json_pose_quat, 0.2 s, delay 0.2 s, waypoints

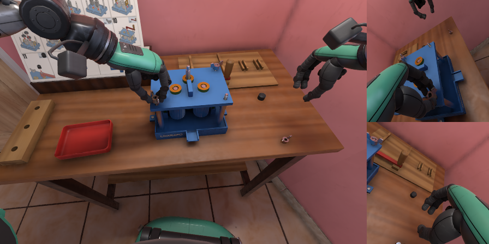R 458 -243 991, 0 1 -100, 100 4 0, 28, tips 15 25 124, 24 68 125, 7 68 125, -10 40 66, -22 39 59. L 407 113 985, 1 -5 -100, -45 89 -5, 9, tips 16 -35 124, 24 -59 125, 6 -59 125, -10 -43 56, -22 -42 51. Base. Head 6 46. Camera 141 9 1265, 58 8 -81, 11 -99 -2
{"right": {"position": [0.458, -0.243, 0.991], "rotation": [0.005, -0.694, -0.720, -0.004], "gripper": 0.028, "thumb": [0.015, 0.025, 0.124], "index": [0.024, 0.068, 0.125], "middle": [0.007, 0.068, 0.125], "ring": [-0.010, 0.040, 0.066], "little": [-0.022, 0.039, 0.059]}, "left": {"position": [0.407, 0.113, 0.985], "rotation": [0.001, 0.234, -0.972, 0.024], "gripper": 0.009, "thumb": [0.016, -0.035, 0.124], "index": [0.024, -0.059, 0.125], "middle": [0.006, -0.059, 0.125], "ring": [-0.010, -0.043, 0.056], "little": [-0.022, -0.042, 0.051]}, "base": [0.000, 0.000, 0.000], "head": [0.111, 0.804]}

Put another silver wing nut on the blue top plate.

{"right": {"position": [0.458, -0.242, 0.991], "rotation": [0.003, -0.690, -0.724, -0.001], "ring": [-0.010, 0.039, 0.065], "little": [-0.021, 0.039, 0.059]}, "left": {"position": [0.407, 0.113, 0.978], "gripper": 0.012, "thumb": [0.016, -0.034, 0.124], "index": [0.025, -0.061, 0.126], "middle": [0.006, -0.061, 0.125], "little": [-0.021, -0.041, 0.051]}, "base": [0.000, 0.000, -0.001]}
